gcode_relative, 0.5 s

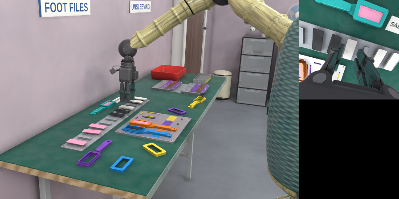R 861 -269 67, 0 1 -100, 11 -99 -1, 37. Camera 108 985 503, 43 -85 -29, -89 -46 3

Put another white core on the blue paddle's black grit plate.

G91 G1 X0.8 Y-0.9 Z-8.3 A-0.2 B-0.1 C0.0 S37.4
